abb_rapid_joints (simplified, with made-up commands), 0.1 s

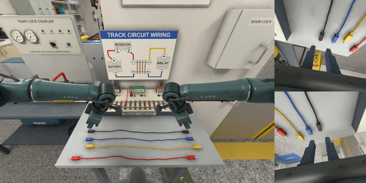R joints 95 35 -109 108 -100 102 -15, 422 -230 902, 0 -50 -87, 100 -4 2, 26. L joints 95 33 -109 107 -101 102 -15, 426 219 898, 2 51 -86, -100 -1 -3, 26. Torso joints 376. Base. Head 0 37. Camera 116 0 1318, 80 0 -60, 0 -100 0
T_ROB_R: MoveAbsJ [94.9,35.4,-108.7,107.7,-100.0,102.2,-15.4], v10, fine, tool0;
T_ROB_R: g_MoveTo 25.8;
T_ROB_L: MoveAbsJ [94.5,33.1,-109.1,106.8,-100.9,101.9,-15.4], v10, fine, tool0;
T_ROB_L: g_MoveTo 25.8;
Set_torso [376.1];
Set_base [0.0,0.0,0.0];
Set_head [0.0,36.9];

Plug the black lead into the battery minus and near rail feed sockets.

T_ROB_R: MoveAbsJ [94.8,32.9,-111.8,105.4,-100.7,101.5,-16.7], v150, fine, tool0;
T_ROB_L: MoveAbsJ [95.2,30.2,-112.6,104.9,-100.8,101.5,-16.2], v150, fine, tool0;
